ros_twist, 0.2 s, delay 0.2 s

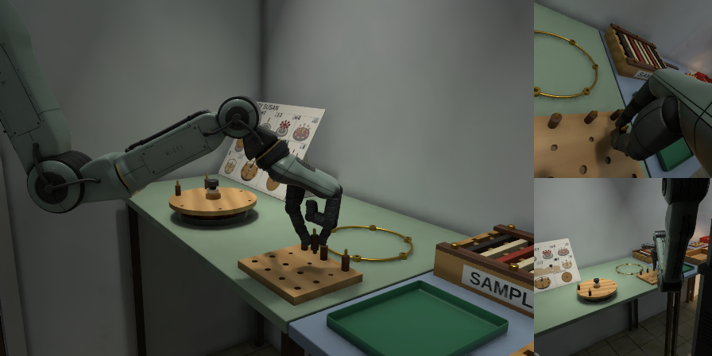R 541 -381 80, 5 -5 -100, 72 -69 7, 2, tips 19 39 148, 22 67 150, 9 52 77, -13 50 70. Base. Camera -20 -947 380, 60 77 -23, 79 -62 1

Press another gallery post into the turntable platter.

twist: {linear: {x: -0.029, y: 0.223, z: 0.024}, angular: {x: -0.02, y: 0.00, z: 0.14}}
gripper: {position: 0.000}
thumb: {thumb_x: 0.000, thumb_y: 0.000, thumb_z: 0.000}
index: {index_x: 0.000, index_y: 0.000, index_z: 0.000}
middle: {middle_x: 0.000, middle_y: 0.000, middle_z: 0.000}
ring: {ring_x: 0.000, ring_y: 0.000, ring_z: 0.000}
cmd_vel: {linear: {x: 0.000, y: 0.000}, angular: {z: 0.00}}
